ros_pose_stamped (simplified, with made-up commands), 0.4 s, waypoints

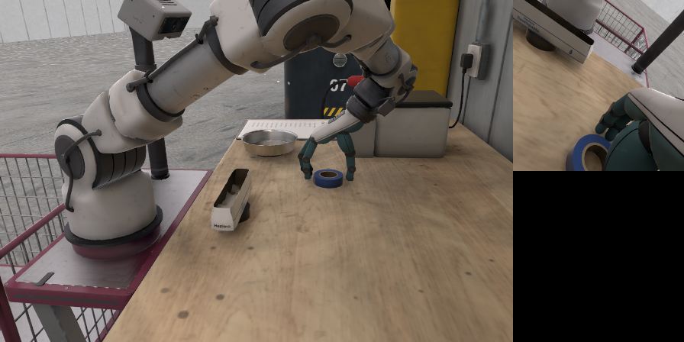R 669 87 22, 0 0 -100, -100 9 0, 72, tips 15 2 125, 21 89 126, 4 88 126, -12 88 122. Camera 638 -708 341, -14 92 -37, 99 14 -4
pose: {position: {x: 0.6685, y: 0.0870, z: 0.0221}, orientation: {x: 0.675, y: -0.738, z: 0.000, w: 0.002}}
gripper: {position: 0.0715}
thumb: {thumb_x: 0.0148, thumb_y: 0.0022, thumb_z: 0.1248}
index: {index_x: 0.0210, index_y: 0.0892, index_z: 0.1256}
middle: {middle_x: 0.0039, middle_y: 0.0882, middle_z: 0.1256}
ring: {ring_x: -0.0124, ring_y: 0.0882, ring_z: 0.1217}

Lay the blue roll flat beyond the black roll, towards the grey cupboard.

pose: {position: {x: 0.6686, y: 0.0869, z: 0.0199}, orientation: {x: 0.676, y: -0.737, z: -0.002, w: 0.001}}
gripper: {position: 0.0611}
thumb: {thumb_x: 0.0148, thumb_y: 0.0056, thumb_z: 0.1248}
index: {index_x: 0.0210, index_y: 0.0828, index_z: 0.1256}
middle: {middle_x: 0.0039, middle_y: 0.0800, middle_z: 0.1256}
ring: {ring_x: -0.0123, ring_y: 0.0801, ring_z: 0.1217}
